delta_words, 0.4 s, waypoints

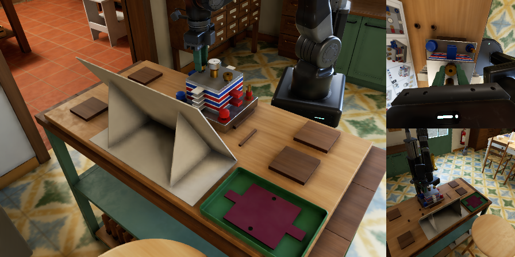R -2 474 924, 0 100 0, 51 0 86, 27. Base. Camera 645, -4 62 78, 100 6 0

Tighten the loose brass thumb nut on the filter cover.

R left 1 up 1 cw 50 close 27 B500500500
